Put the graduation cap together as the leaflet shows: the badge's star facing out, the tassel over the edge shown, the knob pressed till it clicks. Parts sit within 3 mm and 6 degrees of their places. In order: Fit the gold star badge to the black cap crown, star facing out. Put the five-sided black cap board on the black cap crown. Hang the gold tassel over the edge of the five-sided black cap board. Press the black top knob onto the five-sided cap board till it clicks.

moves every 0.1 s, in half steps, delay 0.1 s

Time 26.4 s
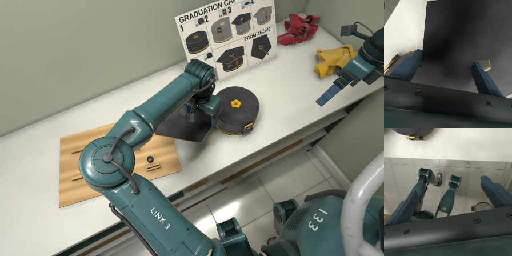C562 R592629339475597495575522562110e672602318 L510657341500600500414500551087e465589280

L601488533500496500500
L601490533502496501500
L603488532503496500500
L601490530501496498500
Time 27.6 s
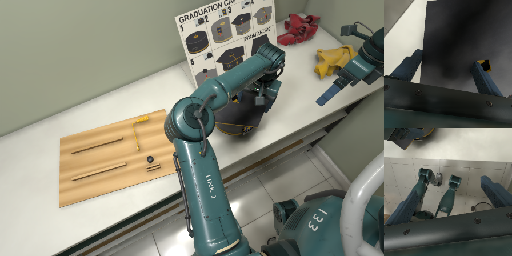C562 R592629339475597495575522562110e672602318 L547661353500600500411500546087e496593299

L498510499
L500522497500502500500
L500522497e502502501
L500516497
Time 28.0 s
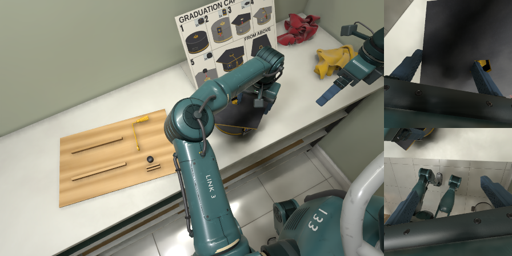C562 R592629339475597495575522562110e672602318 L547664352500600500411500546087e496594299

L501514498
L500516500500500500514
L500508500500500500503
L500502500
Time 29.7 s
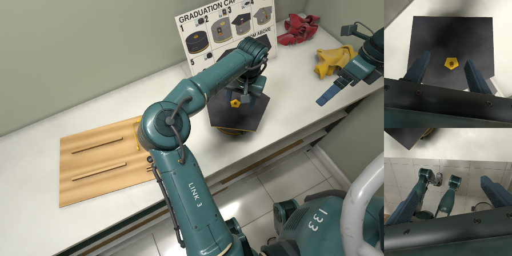C562 R592629339475597495575522562110e673602318 L526654347501600500405501531049e481587291

L399514475497478500500
L399514475498478499500e435500453
L398512477498478499500
L398512477498478499500
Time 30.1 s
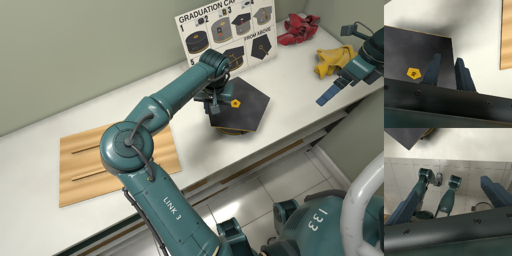C562 R592629339475597495575522562110e673602318 L506656342502600499401502517023e466588280

L396514476498478499500
L398514474498478499500
L399512475497478500500
L398512477497476500500
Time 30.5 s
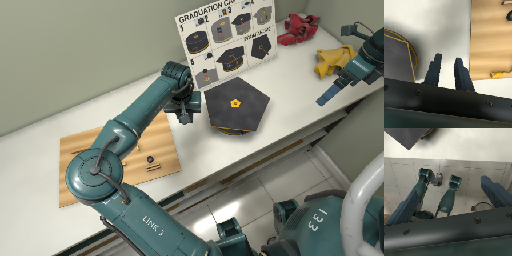C562 R592629339475597495575522562110e673602318 L480659336503600498400503498023e454591269

L399514478498476499500e469508457
L399514475498478499500e472510459
L401512477498478499500
L398514477498478499500
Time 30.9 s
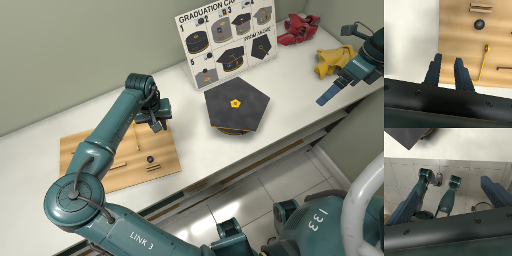C562 R592629339475597495575522562110e673602318 L461662332505600498402504482023e448594260

L401518477498478499500
L412534479497480500500
L428550482499484502500
L457556489500490500500
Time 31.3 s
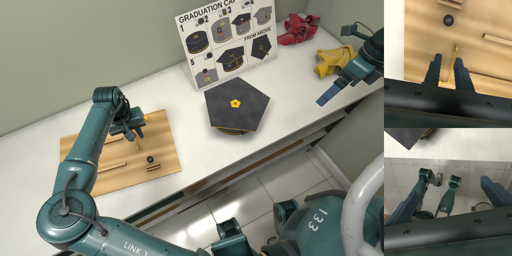C562 R592629339475597495575522562110e673602318 L440671327506600497406505467023e444600255

L484548494
L498528499
hold
hold
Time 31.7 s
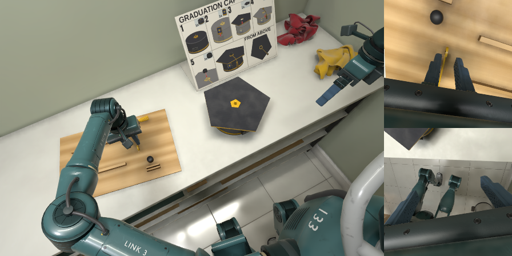C562 R592629339475597495575522562110e673602318 L439676326506600497406505466023e444603255

hold
L504518501
L507536501500498500500
L507538501
L504530501
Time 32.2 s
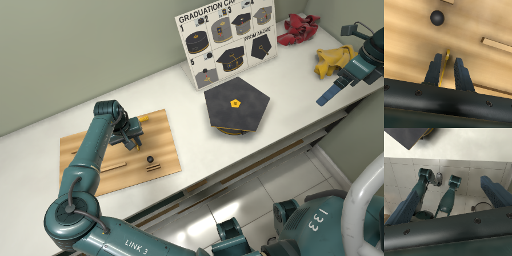C562 R592629339475597495575522562110e673602318 L440681326506600497406505465023e444605257

L503526500
L501524498
L500514500
hold
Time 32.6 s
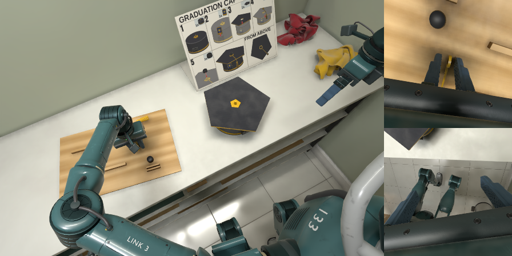C562 R592629339475597495575522562110e673602318 L441687326506600497406505465023e444607257

hold
L500500500500500500477
hold
hold
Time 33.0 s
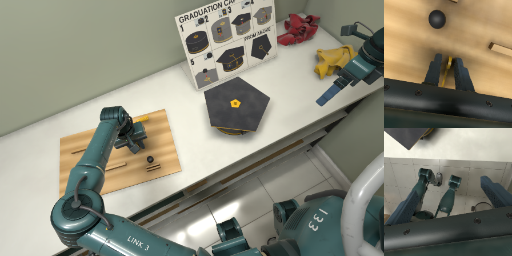C562 R592629339475597495575522562110e673602318 L441687326506600497406505465015e444607257

hold
hold
hold
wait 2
L500478500
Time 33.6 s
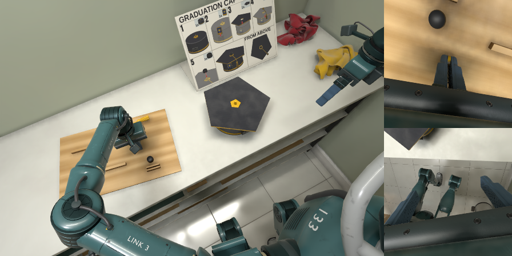C562 R592629339475597495575522562110e673602318 L441687326506600497406505465004e444607257

L502452501
L512436505
L520434507
L526444510499500502500
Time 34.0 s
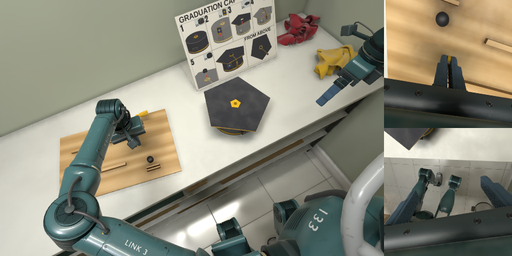C562 R592629339475597495575522562110e673602318 L443674327506600498406505465004e444602256

L528460511
L517480507
L506494502
hold
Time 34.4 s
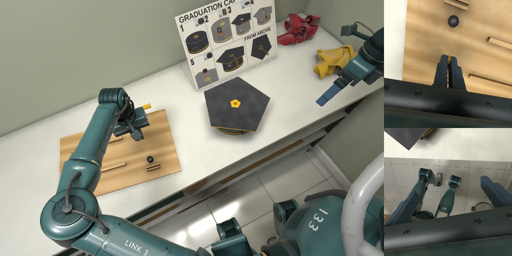C562 R592629339475597495575522562110e673602318 L447669329506600497406504465004e445600257

hold
L507496504506508502500
L518494510510516506500
L527490515515522510500
L532490518518526510500
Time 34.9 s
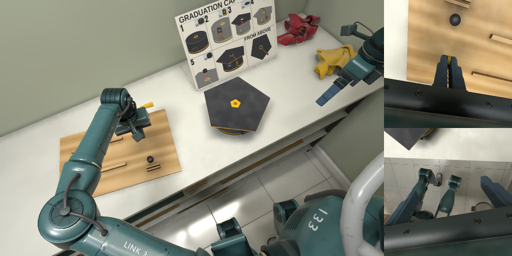C562 R592629339475597495575522562110e673602318 L450668330502600502404503473004e444599255

L534488519519528512500
L535486520519528512500
L537486522519530512500
L537486522519530512500
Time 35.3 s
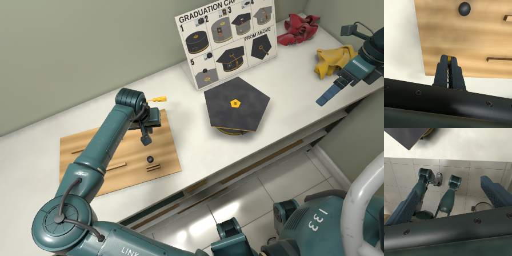C562 R592629339475597495575522562110e673602318 L457665335495598517400496494004e444598253

L538486520519528512500
L537486519519528512500
L537486519519530512500
L538486520519528512500
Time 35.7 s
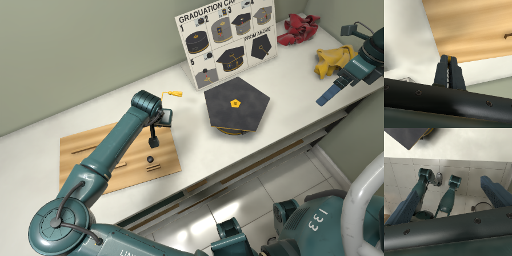C562 R592629339475597495575522562110e673602318 L465662339491594533402486515004e444597252

L538486520519528512500
L538484520519530512500
L538484520519530512500
L541486520519528512500e502494501
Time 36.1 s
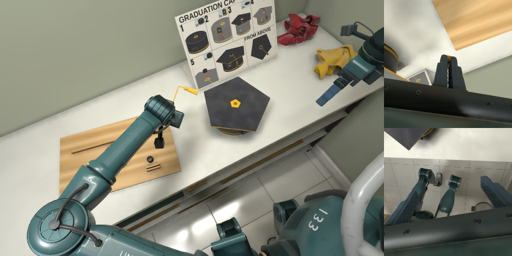C562 R592629339475597495575522562110e673602318 L475658344492586550411472535004e444597252

L541486520519528512500e505494507
L541484520521530513500
L539484519521530513500
L541484517519528512500
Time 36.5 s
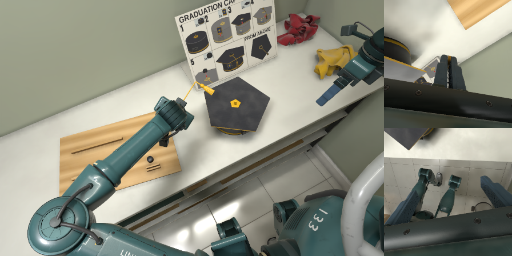C562 R592629339475597495575522562110e673602318 L483655348496578562422459546004e444597253

L542484519519528512500
L542484519519530512500
L542484519519530512500
L541484517519528512500e505498510
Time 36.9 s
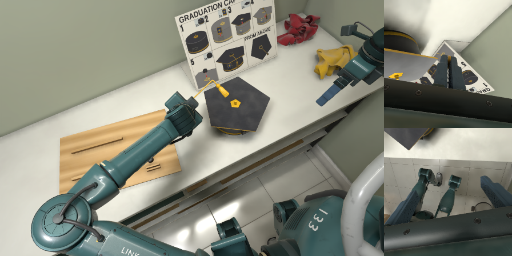C562 R592629339475597495575522562110e673602318 L492651352504568573437444555004e445598255

L541484517519528512500
L541484517518530513500
L544484517518530513500
L544484517519528512500
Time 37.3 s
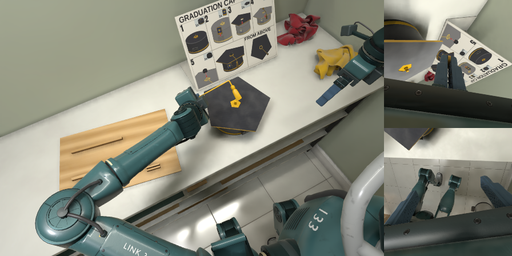C562 R592629339475597495575522562110e673602318 L502647356516557581459430558004e446598257

L542484516521528513500
R496500502500500500460 L542484516521530513500
R476500506499496504460 L543484514519530512500e508500515
R451500513501490508460 L543484514519530512500
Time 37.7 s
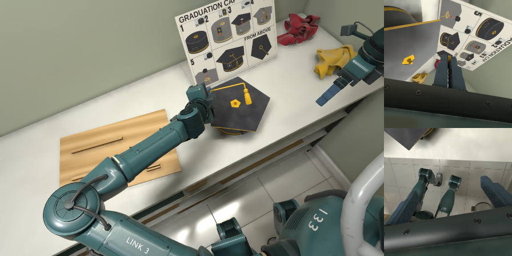C562 R590629339474596495574523563099e671602319 L512644360529546584478418553004e447599260

R425500519501484511460 L543484514519528512500e504512514
R405500523501478514460 L543486514519528512500e504524517
R398500525500478516500 L542486513519530512500e507524519
R404500525500480516500 L540486512518528510500e507514517
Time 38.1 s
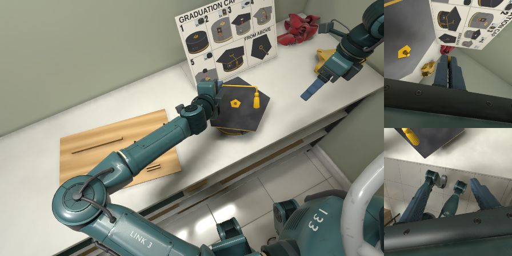C562 R574629343467594491563529572068e657602328 L520641363542538582495411544004e448602264

R423500518501484511500 L532488509513522509500e508506515
R446500513501488508500 L523492507510516506500
R472498507500494506500 L513496503506508502500
L504498501502502501500
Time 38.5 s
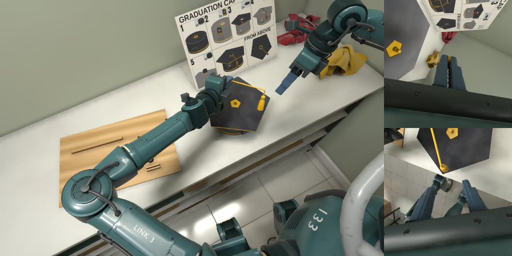C562 R558628347461591486552534578050e647603332 L527638365552533579507407535004e450603267

R500500500
hold
hold
hold
R490522496500500500484
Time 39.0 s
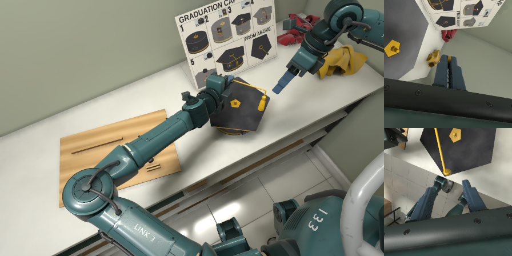C562 R558628347461591486552534578050e647603332 L527638365552533579507407535004e450603267

R480544493501500498500
R477552490
R478546491
R483542493
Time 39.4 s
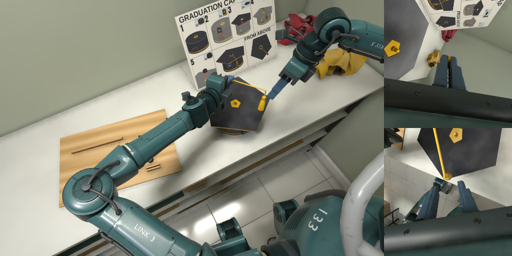C562 R554637345462591487552533578034e645607333 L527638365552533579507407535004e450603267

R484538494
R486536495
R487530497
R491518498
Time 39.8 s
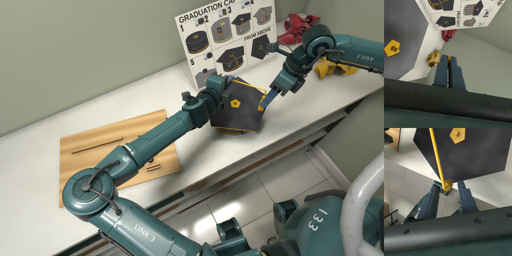C562 R551646344462591487552533579034e643610334 L527638365552533579507407535004e450603267

hold
hold
R502500501500502500473
hold
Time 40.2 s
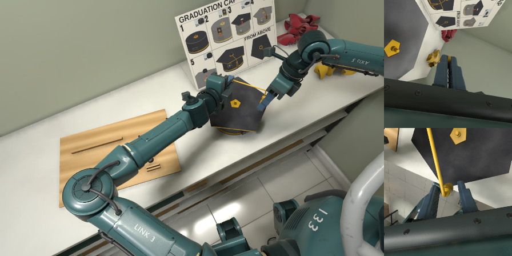C562 R550647344462591487552533578034e643611334 L527638365552533579507407535004e450603267

hold
hold
hold
hold
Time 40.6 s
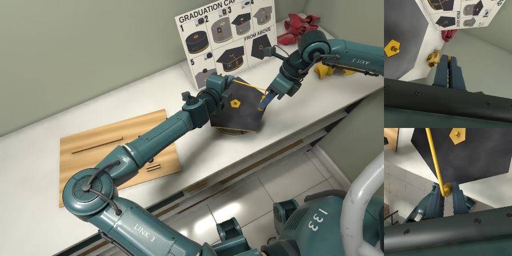C562 R550647344461591487553533578015e643611334 L527638365552533579507407535004e450603267

hold
R500502500
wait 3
L500500500500500500524
hold
hold
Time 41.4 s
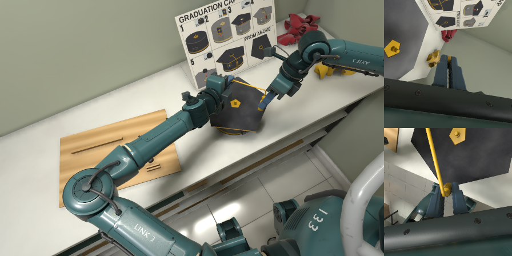C562 R550647344461591487553533578015e643611334 L527638365552533579507407535014e450603267

hold
hold
hold
L495496490
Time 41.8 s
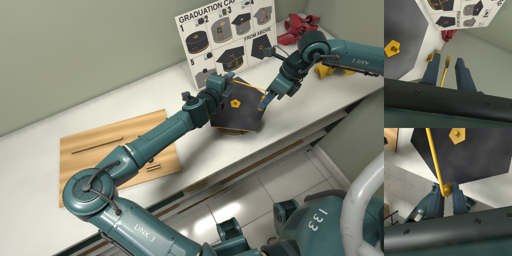C562 R550647344462591487553533578015e643611334 L527638365552533579507407535028e450603267

L483490474
L472486459497502503500
L470484450495506506500
L476490460495506506500
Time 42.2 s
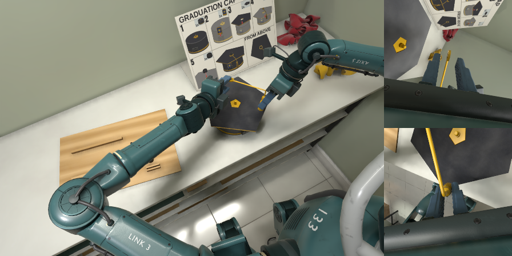C562 R550647344461591487553533578015e643611334 L521635355553536577510407537028e447596259

L487496481496502505500e496482480
R500500500 Le494514495
Le493526499
L502500501e491528498
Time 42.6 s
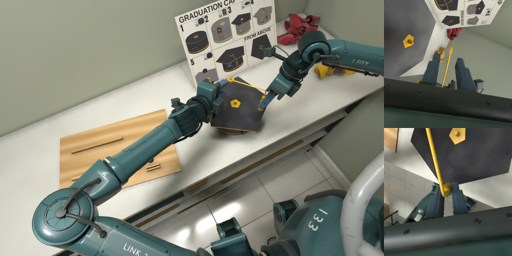C562 R550647344462591487553533578015e643611334 L520635354553538576512408538028e445596256

L503500500e491532498
Le490538496
Le491542498
Le494546500
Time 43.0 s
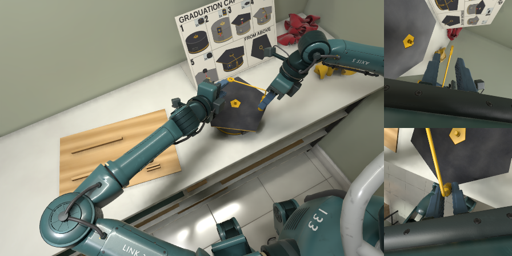C562 R550647344461591487553533578015e643611334 L520635354552538576512408538028e444604256

L502500501e494544498
R503502500501498498500e503494500 L500502500499502502514e497536497
R513504498507496495500 L501508493492508509500e502506504
R527508497512494489500 L501514487486514519500
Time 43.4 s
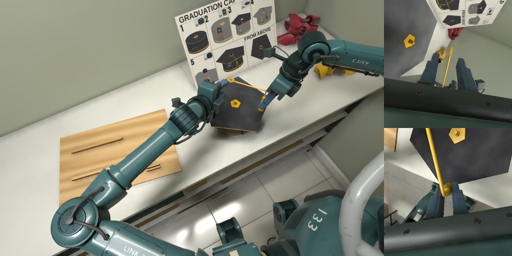C562 R551648344463592489552530580015e644609333 L520636354553542574516410540040e443611256

R541518496516492482500 L502518486482516524500
R548522497520490477500 L502518486482516524500
R548526497523490477500 L502518486482516524500
R542534497521490479500 L500516484482516524500
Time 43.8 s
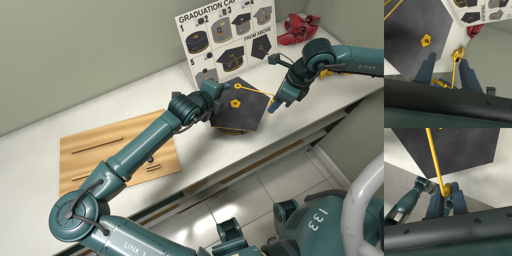C562 R561652343478597501550511586015e647607332 L521640350552560560536420548042e445606259

R524548500515492483500 L500516484483516522500
R507556504508496491500 L499514486484516521500
R496554505 L499512489485512517500
R493542505 L499508492489508512500
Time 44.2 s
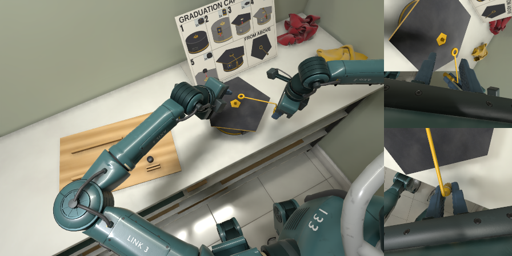C562 R564663344486599508547500588015e647610333 L521643347548574546553433552042e448603264

R496522502
hold
R500500500
hold
R497502500
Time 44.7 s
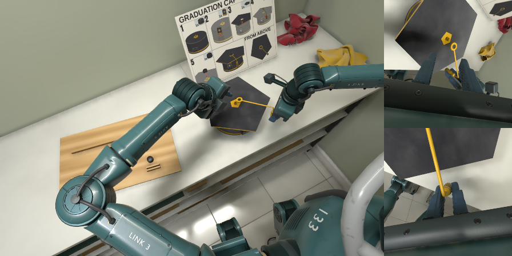C562 R563666344485599508547500588015e646612333 L521643347547577544556436552042e448603264

R490508505501500498500
R485514508
R489516506
R495514503
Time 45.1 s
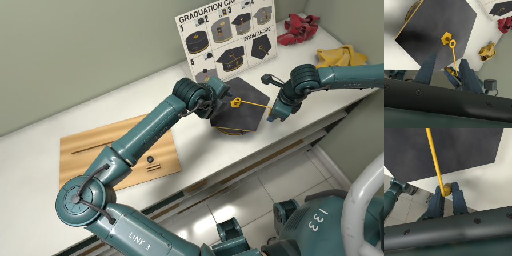C562 R561669345486599508547499588015e643613334 L521643347547577544556436552042e448603264

R497514503 L500500500
R497514500
R500510500
R500504500
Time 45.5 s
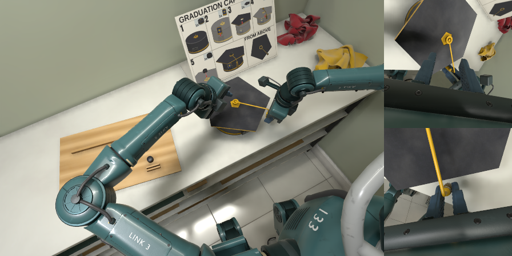C562 R560672346486599508547499588015e643614334 L521643347547577544556436552042e448603264

R503502500
R504506498500500503500
R501514498505500510500
R496524502510500516500
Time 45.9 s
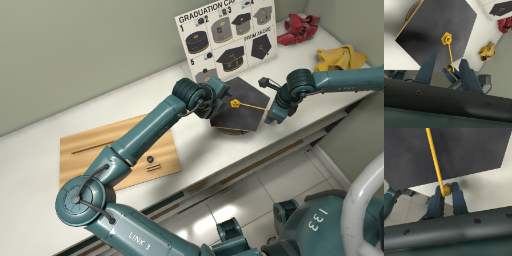C562 R561673346484598509547500588015e645616333 L521643347547577544556436552042e448603264

R490532505511500521500
R489534504513500522500
R495520503508500515500
hold
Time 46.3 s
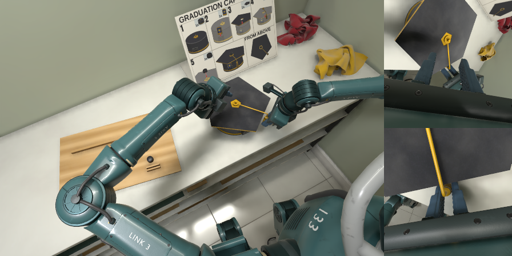C562 R559679346470594517547499588015e651621331 L521643347547577544556436552042e448603264

hold
R500500500500500500519
hold
hold
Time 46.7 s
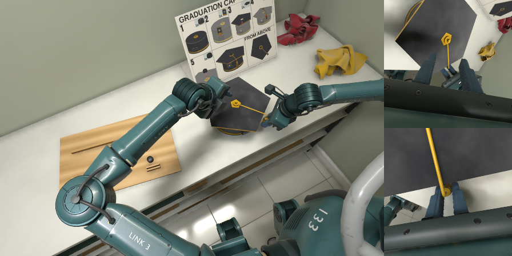C562 R559679347469593517547499588025e651621331 L521643347547577544556436552042e448603264

hold
hold
R505490497 L485506492497502503500
R516476490 L464514484494504510500
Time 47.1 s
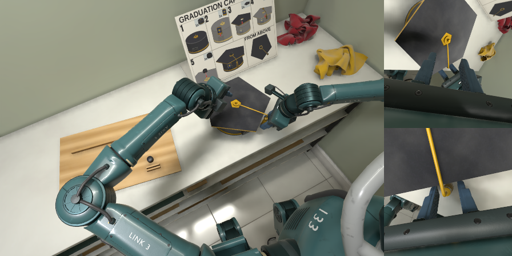C562 R559679346469593517547499588034e651620331 L520643347547577544556436552042e448603264

R525464487501500498500 L437522471488504516500e485496471
R530458484e528470490 L417530461486506519500e484496464
R533446481 L404534455483508522500
R538434478 L402534454482510524500
